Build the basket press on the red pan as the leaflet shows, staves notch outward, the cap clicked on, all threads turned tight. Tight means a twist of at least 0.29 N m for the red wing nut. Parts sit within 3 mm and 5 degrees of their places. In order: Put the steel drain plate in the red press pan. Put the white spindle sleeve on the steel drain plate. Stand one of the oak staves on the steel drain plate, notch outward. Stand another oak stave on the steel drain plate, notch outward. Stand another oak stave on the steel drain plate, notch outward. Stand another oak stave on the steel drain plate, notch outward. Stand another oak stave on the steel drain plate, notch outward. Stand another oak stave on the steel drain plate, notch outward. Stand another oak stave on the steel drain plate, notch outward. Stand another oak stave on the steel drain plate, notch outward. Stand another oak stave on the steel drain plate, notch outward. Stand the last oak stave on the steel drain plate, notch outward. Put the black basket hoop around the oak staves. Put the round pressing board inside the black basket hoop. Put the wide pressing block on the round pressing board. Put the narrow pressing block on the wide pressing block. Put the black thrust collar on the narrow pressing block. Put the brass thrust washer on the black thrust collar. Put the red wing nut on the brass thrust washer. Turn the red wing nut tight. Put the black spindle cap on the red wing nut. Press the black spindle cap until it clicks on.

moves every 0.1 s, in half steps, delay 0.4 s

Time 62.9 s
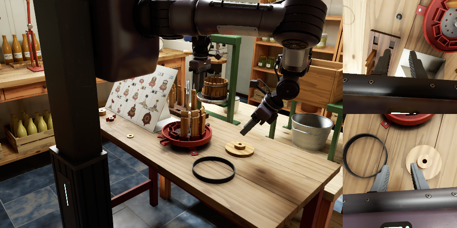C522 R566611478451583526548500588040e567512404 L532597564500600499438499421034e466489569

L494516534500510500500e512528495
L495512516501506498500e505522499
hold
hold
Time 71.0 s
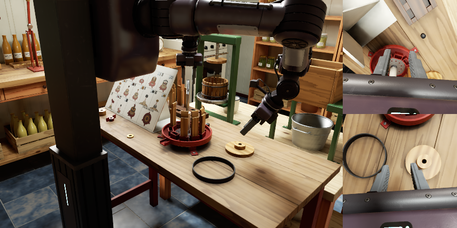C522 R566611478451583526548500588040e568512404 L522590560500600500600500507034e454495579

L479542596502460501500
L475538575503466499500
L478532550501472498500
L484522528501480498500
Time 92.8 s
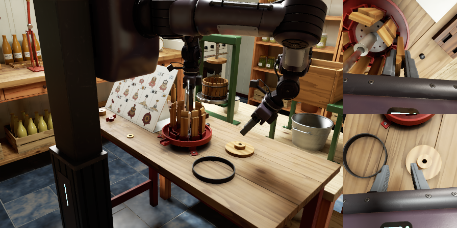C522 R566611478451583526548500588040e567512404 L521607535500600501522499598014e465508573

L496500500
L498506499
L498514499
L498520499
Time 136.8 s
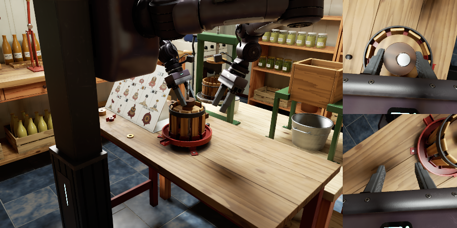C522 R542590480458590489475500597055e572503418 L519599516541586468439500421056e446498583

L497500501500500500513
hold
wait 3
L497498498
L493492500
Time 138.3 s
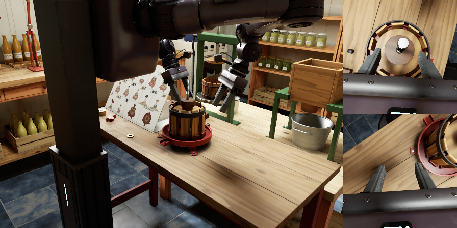C522 R542590480458590489475500597055e572503418 L514594519539587470440499420069e440495585

L394542568504492509500e354554473
L394542570505490507500e360536454
L398540572505490507500e375524444
L398540572503492506500
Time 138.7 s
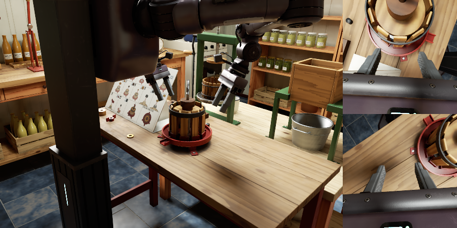C522 R542590480458590489475500597055e572503418 L493599531537589474447498415069e413503589

L398540572503492506500
L398540572505492507500
L398538572503492506500
L398536572504490505500
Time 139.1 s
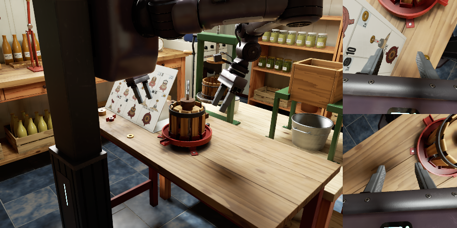C522 R542590480458590489475500597055e572503418 L470608547534592479452498412062e381513580

L398534572506490506500
L397534570505492507500
L401532567503492506500
L412528560504492505500
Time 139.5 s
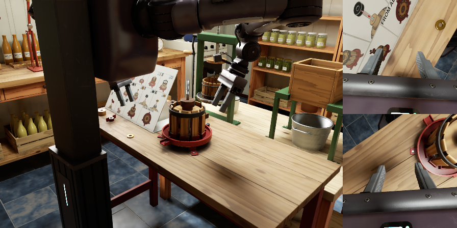C522 R542590480458590489475500597055e572503418 L448617563531594483458497409062e363513565

L426526547504492505500
L447522532504494505500
L468516519502494504500
L486510508502496504500
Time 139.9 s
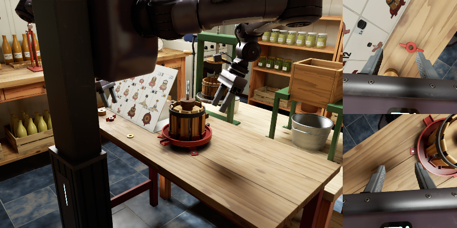C522 R542590480458590489475500597055e572503418 L425625579528595488464498407062e356512557

L496504502
hold
L499498497
hold
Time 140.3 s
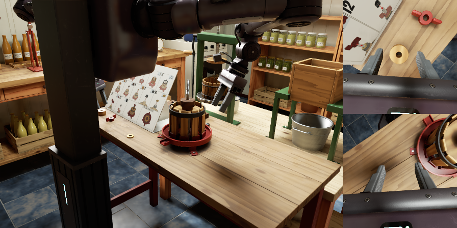C522 R541590480458590489475500597055e572503418 L413630588525596491469500405062e356511556

L502502497
L505510496
L503522495
L500532496
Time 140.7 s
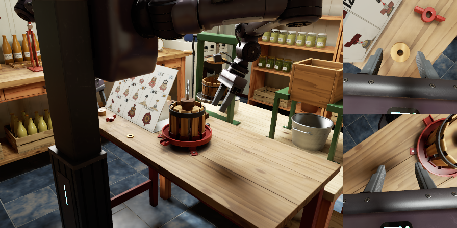C522 R542590480458590489475500597055e572503418 L412631588524597492470500405062e356511556

L500532496
L499524497
L501512498501500498460
L499504497500500500460
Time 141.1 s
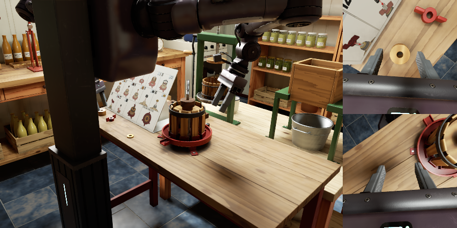C522 R542590480458590489475500597055e572503418 L413633588524597492470500405062e357511558

L498500496500500500460
hold
L499498497500500500460
L501498498500500500460
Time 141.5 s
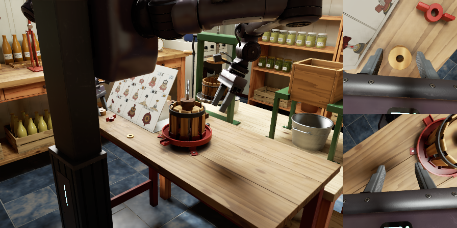C522 R542590480458590489475500597055e572503418 L413639588525597492470500405062e360512562

L501498498500500500490
L500498500500500500490
L498496499500500500490
L499496497
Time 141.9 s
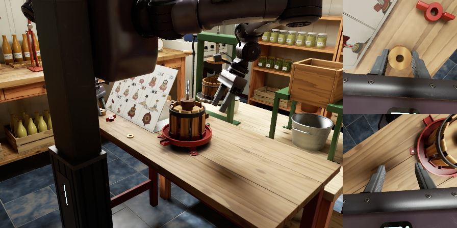C522 R542590480458590489475500597055e572503418 L413639587525597492470500405041e360513562

L502488497
L502476497500502500500
L518464485500506500500
L547452467500514500500
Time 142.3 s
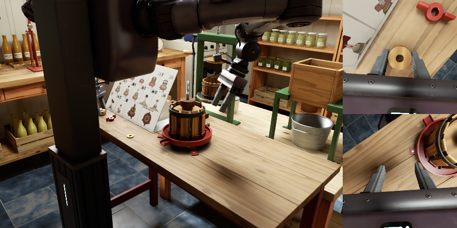C522 R542590480458590489475500597055e572503418 L413639588525597492470500405041e360513562

L572442452500518500500
L590438441500518500500
L597436436500520500500
L598436435500518500500
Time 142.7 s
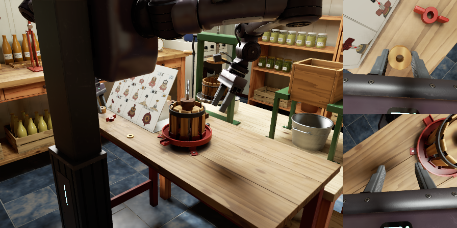C522 R541590480458590489475500597055e572503418 L414635587525596491468500405041e358512560

L597436434500518500500
L597436434500518500500
L597436436500518500500
L597436436498516499500
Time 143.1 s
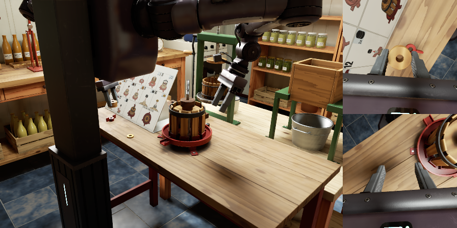C522 R542590480458590489475500597055e572503418 L433621575523597488454500411041e359511561

L597436436498516499500e605498570
L596436435500518500500e623486567
L594436434500518500500
L595436433500518500500
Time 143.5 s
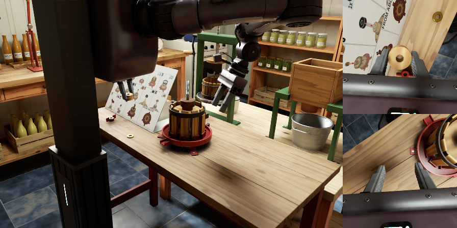C522 R542590480458590489475500597055e572503418 L454607561521597486443500418041e371514573

L597436434500518500500
L596436435498520499500e639464507
L593436436498520499500e630444492
L589438438498518499500e619444479
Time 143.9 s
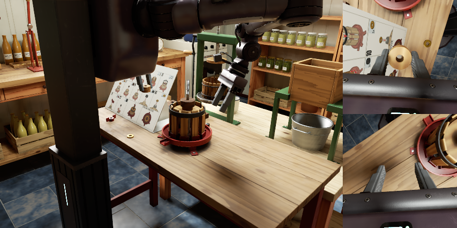C522 R542590480458590489475500597055e572503418 L476593547519597483432500426041e396512587

L579444444500516500500e600456475
L567452453501514498500e583464469
L547464467499510497500e553464473
L527478481498506499500e530470480
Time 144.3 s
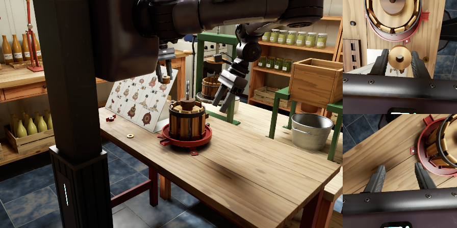C522 R542590480458590489475500597055e572503418 L498579533516597480422500437041e427503589

L512488491e516482488
hold
hold
hold
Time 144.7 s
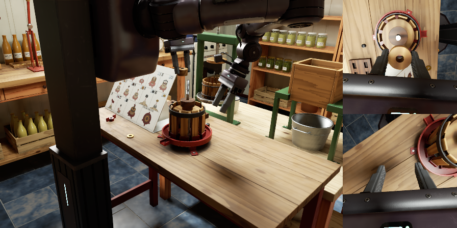C522 R542590480458590489475500597055e572503418 L513569522514597479416500445041e445493583

hold
hold
hold
L496500502
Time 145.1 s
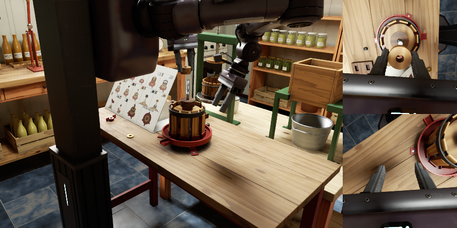C522 R542590480458590489475500597055e572503418 L515567521514597478416500446041e447491581

hold
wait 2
L505502487
L512508475
L511516477
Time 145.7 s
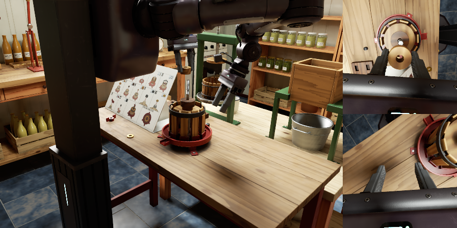C522 R542590480458590489475500597055e572503418 L515568521514597478416500446041e447491581

L505524484
L500524493
L497524498499500497500
L497542501
